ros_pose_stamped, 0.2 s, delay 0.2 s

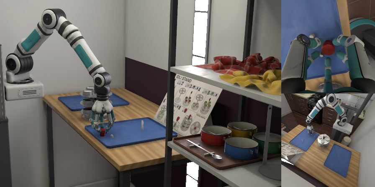R 374 -443 46, 0 0 -100, -31 95 0, 47, tips 0 -31 146, 30 -10 147, 18 25 147, -19 26 146, -30 -10 147. Base. Camera -348 -2233 707, 45 86 -24, 89 -46 2
pose: {position: {x: 0.3738, y: -0.4433, z: 0.0464}, orientation: {x: -0.156, y: 0.988, z: 0.000, w: 0.000}}
gripper: {position: 0.0471}
thumb: {thumb_x: 0.0000, thumb_y: -0.0313, thumb_z: 0.1465}
index: {index_x: 0.0299, index_y: -0.0097, index_z: 0.1468}
middle: {middle_x: 0.0185, middle_y: 0.0253, middle_z: 0.1469}
ring: {ring_x: -0.0188, ring_y: 0.0259, ring_z: 0.1464}
little: {little_x: -0.0299, little_y: -0.0098, little_z: 0.1470}
base: {forward: 0.0000, left: 0.0000, turn_left: 0.000}

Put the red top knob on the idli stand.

pose: {position: {x: 0.3746, y: -0.4427, z: 0.0359}, orientation: {x: -0.156, y: 0.988, z: -0.001, w: 0.001}}
gripper: {position: 0.0306}
thumb: {thumb_x: 0.0000, thumb_y: -0.0227, thumb_z: 0.1465}
index: {index_x: 0.0217, index_y: -0.0064, index_z: 0.1469}
middle: {middle_x: 0.0125, middle_y: 0.0171, middle_z: 0.1470}
ring: {ring_x: -0.0139, ring_y: 0.0193, ring_z: 0.1465}
little: {little_x: -0.0200, little_y: -0.0065, little_z: 0.1471}
base: {forward: -0.0001, left: -0.0002, turn_left: 0.000}
